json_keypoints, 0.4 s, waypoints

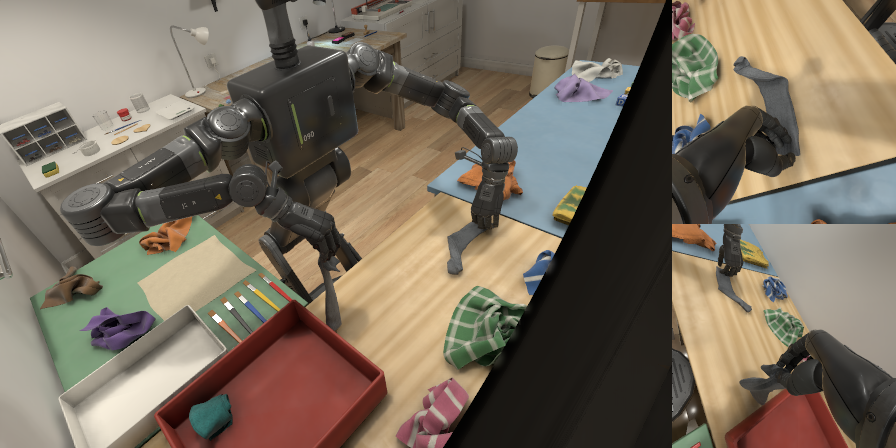R 309 -231 1034, 3 2 -100, 79 61 4, 0, tips 15 43 123, 21 57 126, 4 55 125, -13 51 122, -27 53 109. L 406 276 821, -6 37 -93, -16 91 37, 15, tips 15 -32 125, 21 -61 126, 4 -62 125, -12 -62 122, -28 -65 109. Base. Camera 843 -561 1619, -63 44 -64, 68 72 -17
{"right": {"points": [304.6, -233.4, 1154.0, 300.6, -237.6, 1033.7, 316.4, -225.3, 1034.4], "thumb": [15.4, 42.9, 122.9], "index": [20.7, 56.9, 125.6], "middle": [4.3, 54.7, 124.5], "ring": [-12.6, 50.7, 121.8], "little": [-27.2, 52.6, 108.9]}, "left": {"points": [413.9, 231.6, 931.8, 403.6, 291.8, 827.1, 409.2, 259.8, 814.0], "thumb": [15.1, -31.7, 124.6], "index": [21.0, -61.4, 125.6], "middle": [3.6, -62.0, 125.0], "ring": [-12.5, -62.2, 121.6], "little": [-27.7, -64.8, 109.5]}, "base": [0.0, 0.0, 0.000]}

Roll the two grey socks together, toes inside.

{"right": {"points": [304.9, -231.9, 1154.4, 300.9, -236.1, 1034.1, 316.6, -223.8, 1034.8], "thumb": [16.8, 54.5, 118.2], "index": [20.1, 46.1, 121.6], "middle": [4.4, 51.6, 123.1], "ring": [-12.6, 51.1, 121.8], "little": [-27.1, 53.0, 108.9]}, "left": {"points": [412.9, 232.1, 930.1, 402.4, 293.3, 825.8, 408.2, 259.8, 812.0], "thumb": [15.0, -31.4, 124.2], "index": [21.1, -65.1, 126.1], "middle": [3.6, -62.1, 125.0], "ring": [-12.5, -62.7, 121.6], "little": [-27.6, -64.8, 109.5]}, "base": [-0.1, 0.0, 0.000]}
